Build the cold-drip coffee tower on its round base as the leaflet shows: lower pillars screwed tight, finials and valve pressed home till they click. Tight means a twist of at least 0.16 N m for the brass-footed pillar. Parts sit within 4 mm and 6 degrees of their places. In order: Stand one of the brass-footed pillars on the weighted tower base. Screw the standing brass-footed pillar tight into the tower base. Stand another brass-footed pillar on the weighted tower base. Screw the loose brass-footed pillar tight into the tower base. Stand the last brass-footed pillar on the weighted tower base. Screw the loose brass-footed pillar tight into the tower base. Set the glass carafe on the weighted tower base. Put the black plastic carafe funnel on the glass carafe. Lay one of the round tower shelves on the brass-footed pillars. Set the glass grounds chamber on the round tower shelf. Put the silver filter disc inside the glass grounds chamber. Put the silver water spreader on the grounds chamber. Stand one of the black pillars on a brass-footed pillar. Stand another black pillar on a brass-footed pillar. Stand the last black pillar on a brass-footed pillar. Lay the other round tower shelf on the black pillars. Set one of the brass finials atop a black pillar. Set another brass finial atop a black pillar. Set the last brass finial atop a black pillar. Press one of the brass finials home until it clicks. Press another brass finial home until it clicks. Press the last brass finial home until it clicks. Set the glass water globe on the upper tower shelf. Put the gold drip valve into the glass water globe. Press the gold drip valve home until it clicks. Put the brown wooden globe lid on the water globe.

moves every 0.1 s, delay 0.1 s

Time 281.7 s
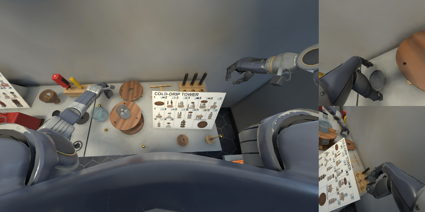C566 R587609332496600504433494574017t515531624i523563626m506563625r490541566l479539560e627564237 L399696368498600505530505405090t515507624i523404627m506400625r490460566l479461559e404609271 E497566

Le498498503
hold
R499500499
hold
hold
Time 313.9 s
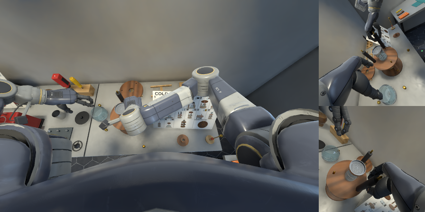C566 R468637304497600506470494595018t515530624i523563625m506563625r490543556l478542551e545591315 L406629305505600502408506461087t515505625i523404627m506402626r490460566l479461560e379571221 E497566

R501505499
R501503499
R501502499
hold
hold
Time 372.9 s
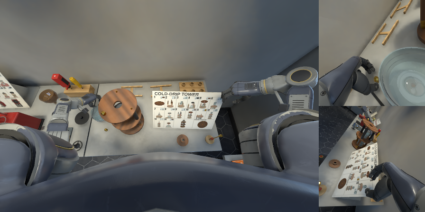C566 R589629315495600502405495529033t515523624i524570625m507570625r490540566l478539559e608605240 L385700342503600504454505411036t515479625i523428625m506428625r490460566l479461560e404613263 E497566

L500511500
L500506500501500501500
hold
hold
Lt500500499
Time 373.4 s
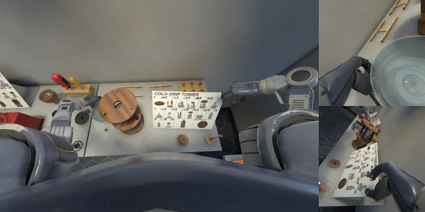C566 R589629315495600502405495529033t515523624i524570625m507570625r490540566l478539559e608605240 L384703343502600505454505411036t515479625i523428625m506428625r490460566l479461560e405612265 E497566

hold
Lt500493500i500505500m500505500
Lt500495500
Li500505500
Lt500495500i500506500m500505500
Li500505500
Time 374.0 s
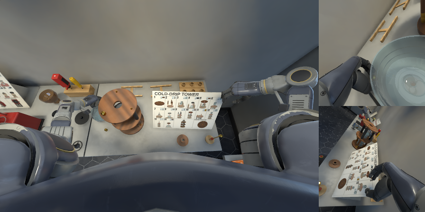C566 R589629315495600502405495529033t515523624i524570625m507570625r490540566l478539559e608605239 L385703343502600505454505411025t515473624i523434626m506433625r490460566l479461560e405612265 E497566

Lt500496500i500506500m500505500
Lt500496500i500506500m500505500
Lt500495500i500506500m500505500
Lt500495500i500506500m500505500
Lt500501500i500501500m500505500
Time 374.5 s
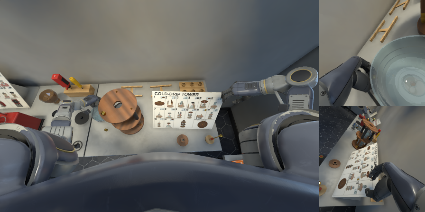C566 R589629315495600502405495529033t515523624i524570625m507570625r490540566l478539559e608605240 L385703343502600505454505411013t515469625i524441626m506440626r490460566l479461560e405612265 E497566

Lt501495498i500503498m500501499
Lt501491497i499504498m500502498r500500497l500500498
Lt501492498i499503499m500500499l501500497
hold
Lt500495499m500502499r500500497l501500497
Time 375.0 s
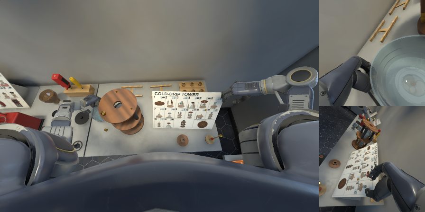C566 R589629315495600502405495529033t515523624i524570625m507570625r490540566l478539559e608605239 L385703343502600505454505411012t515468624i524441626m506440625r490460563l479461557e405612265 E497566

hold
hold
L500490499t500494499r500499498l500499499
L500480499
L501469498l500499499
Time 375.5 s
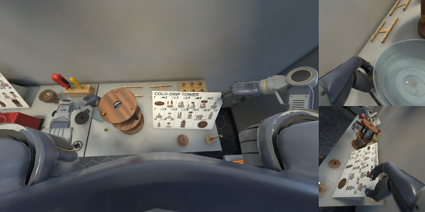C566 R589629315495600502405495529033t515523624i524570625m507570625r490540566l478539559e608605239 L384699343502600505455505411012t515468625i524441626m506440625r490459560l479460554e404613261 E497566

L502459498i500504498r499499499l500499499e490499474
L503450498e489496474
L506444497t501493498m500503499r499499499l500499499e489494476
L509442497t501492498i499504499r500499499e490494479
L512442497r500499498l500500499e491493484
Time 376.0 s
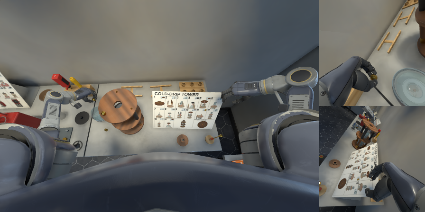C566 R589630315495600502405495529033t515523624i524570625m507570625r490540566l478539559e608605240 L387673342501600505455505411012t515468625i524442625m506440625r490458559l478459553e399612247 E497566

L515442496e491492487
L519443495e491491489
L523446494e491492492
L526447493e492492495
L531450492e493492497
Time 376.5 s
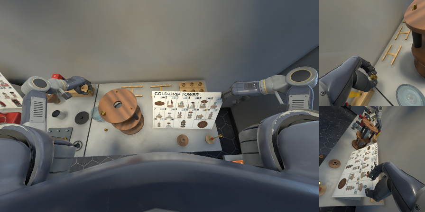C566 R589629315495600502405495529033t515523624i524570625m507570625r490540566l478539559e609605240 L398642339501600505455505411012t515468625i524442626m506440625r490457557l478459552e395607241 E497566

L535454491e493492499
L540458489e494494501
L544462488e495495504
L549469488e496497508
L551476487e498498511
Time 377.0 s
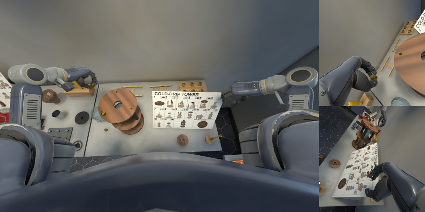C566 R589629315495600502405495529033t515523624i524570625m507570625r490540566l478539559e608605240 L420621334501600505455505411012t515468625i524442626m506440625r490457557l478459552e392604241 E497566

L551484487e501501512
L549492487e504504513
L540501489e506507510
L529507492e507508505
L516512495t502493498
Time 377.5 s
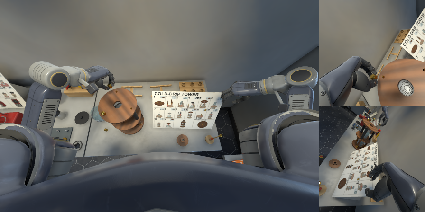C566 R589629315495600502405495529033t515523624i524570625m507570625r490540566l478539559e608605240 L443618328502600505455505411012t515468625i524442626m506440625r490457557l478459552e394607246 E497566

L506514497500501499500
L501509499
L500503499
hold
hold
